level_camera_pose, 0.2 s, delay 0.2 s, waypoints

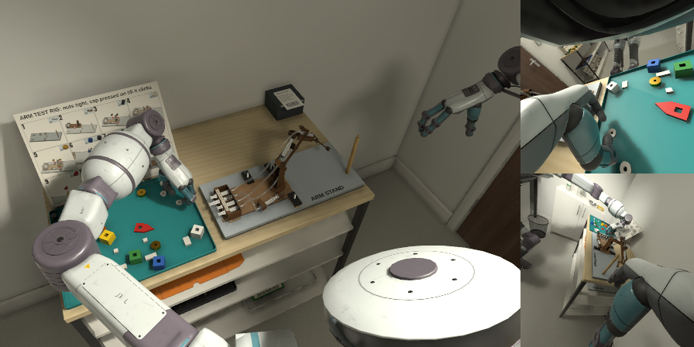R 605 792 903, -1 100 0, -100 -1 -1, 119, tips 21 -14 152, 30 130 154, 6 130 155. L -219 986 771, 0 100 0, -82 0 57, 18, tips 24 -31 134, 25 -84 135, 8 -55 93. Base. Camera 1015, 3 75 67, 100 -4 0
R651698476499600500400499499119t500500500i500500500m500500500 L445746443500600500418500557018t500500500i500500500m500500500 B500500500

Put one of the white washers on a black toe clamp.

L445750443500600500417500556018
